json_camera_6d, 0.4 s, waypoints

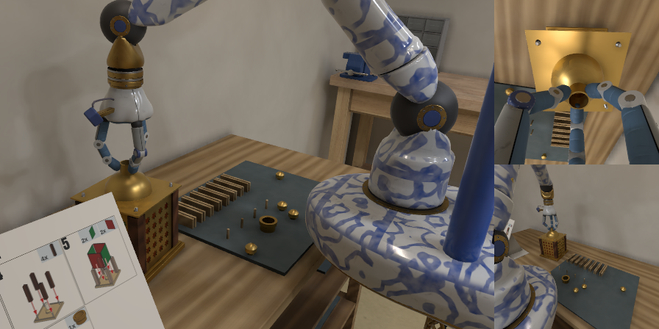R -221 -2 823, -8 91 40, -63 -35 69, 21, tips 0 -16 145, 18 10 146, -16 10 146. Base. Camera 542, 6 -92 -39
{"arm": {"position": [-0.221, -0.002, 0.823], "rotation": [-0.774, 0.198, -0.601, -0.629, -0.355, 0.692], "gripper": 0.021, "thumb": [0.000, -0.016, 0.145], "index": [0.018, 0.010, 0.146], "middle": [-0.016, 0.010, 0.146]}, "base": [0.000, 0.000, 0.000]}

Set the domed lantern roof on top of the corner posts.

{"arm": {"position": [-0.221, 0.005, 0.825], "rotation": [-0.774, 0.197, -0.602, -0.628, -0.355, 0.692], "gripper": 0.006, "thumb": [0.000, 0.002, 0.135], "index": [-0.015, -0.005, 0.122], "middle": [0.018, -0.004, 0.121]}, "base": [0.000, 0.000, 0.000]}
